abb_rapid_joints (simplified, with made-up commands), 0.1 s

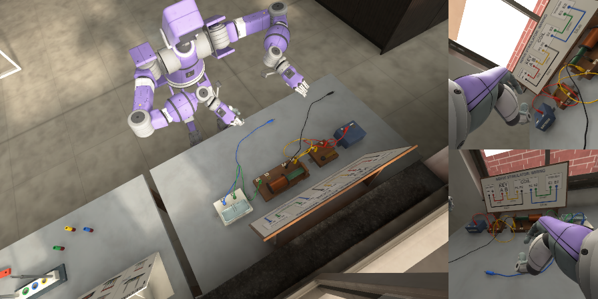R joints 123 31 -95 129 36 -67 133, 467 90 184, 8 67 -74, 99 -11 0, 13, tips 17 27 107, 17 67 108, 6 43 74, -10 40 66. L joints 148 85 -114 130 25 -60 51, 547 369 244, 49 40 -77, -87 16 -47, 13, tips 17 -27 106, 17 -68 108, 6 -43 74, -10 -40 66. Torso joints 354. Base. Camera 1072 -196 1158, -45 12 -88, 46 88 -12
T_ROB_R: MoveAbsJ [122.6,30.5,-94.9,129.4,35.8,-66.5,133.2], v10, fine, tool0;
T_ROB_R: g_MoveTo 13.3;
T_ROB_R: Set_thumb [17.2,26.9,106.7];
T_ROB_R: Set_index [17.3,67.1,108.0];
T_ROB_R: Set_middle [5.8,43.3,73.7];
T_ROB_R: Set_ring [-9.8,40.2,66.0];
T_ROB_L: MoveAbsJ [147.5,85.2,-114.0,129.6,25.5,-59.8,50.9], v10, fine, tool0;
T_ROB_L: g_MoveTo 13.4;
T_ROB_L: Set_thumb [16.9,-27.0,106.4];
T_ROB_L: Set_index [17.2,-67.6,107.7];
T_ROB_L: Set_middle [6.4,-43.3,74.1];
T_ROB_L: Set_ring [-9.9,-40.4,65.6];
Set_torso [354.1];
Set_base [0.0,0.0,0.0];

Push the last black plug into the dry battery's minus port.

T_ROB_R: MoveAbsJ [122.5,30.7,-94.9,129.4,35.8,-66.3,133.1], v200, fine, tool0;
T_ROB_R: g_MoveTo 13.1;
T_ROB_R: Set_thumb [17.1,26.7,106.6];
T_ROB_R: Set_index [17.3,66.2,108.0];
T_ROB_R: Set_middle [5.8,43.4,73.9];
T_ROB_R: Set_ring [-9.8,40.3,65.8];
T_ROB_L: MoveAbsJ [147.5,85.0,-114.0,129.6,25.5,-59.9,51.0], v200, fine, tool0;
T_ROB_L: g_MoveTo 13.8;
T_ROB_L: Set_thumb [16.9,-26.3,106.5];
T_ROB_L: Set_index [17.0,-67.5,107.6];
T_ROB_L: Set_middle [6.4,-43.3,74.3];
T_ROB_L: Set_ring [-9.9,-40.5,65.4];
Set_base [1.6,34.8,0.0];
